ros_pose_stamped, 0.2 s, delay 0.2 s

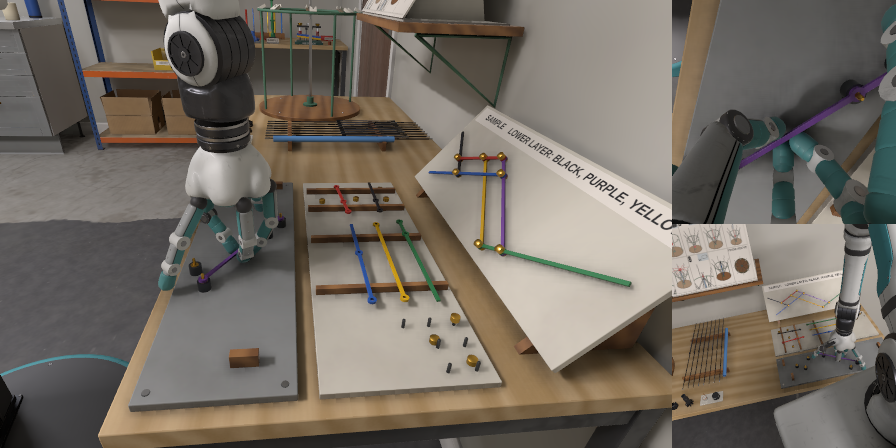R 450 -123 21, 4 4 -100, 74 -67 0, 9, tips 0 -12 146, 101 -32 139, 8 10 147, -8 10 147, -100 -33 139. Camera 425 -589 320, 29 82 -49, 95 -31 4
pose: {position: {x: 0.4499, y: -0.1228, z: 0.0210}, orientation: {x: -0.913, y: -0.407, z: -0.027, w: 0.011}}
gripper: {position: 0.0086}
thumb: {thumb_x: 0.0000, thumb_y: -0.0119, thumb_z: 0.1460}
index: {index_x: 0.1005, index_y: -0.0325, index_z: 0.1387}
middle: {middle_x: 0.0080, middle_y: 0.0099, middle_z: 0.1466}
ring: {ring_x: -0.0077, ring_y: 0.0096, ring_z: 0.1469}
little: {little_x: -0.1001, little_y: -0.0326, little_z: 0.1391}

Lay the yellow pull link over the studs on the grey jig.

pose: {position: {x: 0.4504, y: -0.1236, z: 0.0237}, orientation: {x: -0.913, y: -0.407, z: -0.027, w: 0.011}}
gripper: {position: 0.0115}
thumb: {thumb_x: 0.0000, thumb_y: -0.0135, thumb_z: 0.1460}
index: {index_x: 0.1116, index_y: -0.0361, index_z: 0.1304}
middle: {middle_x: 0.0083, middle_y: 0.0113, middle_z: 0.1466}
ring: {ring_x: -0.0085, ring_y: 0.0115, ring_z: 0.1469}
little: {little_x: -0.1109, little_y: -0.0358, little_z: 0.1308}
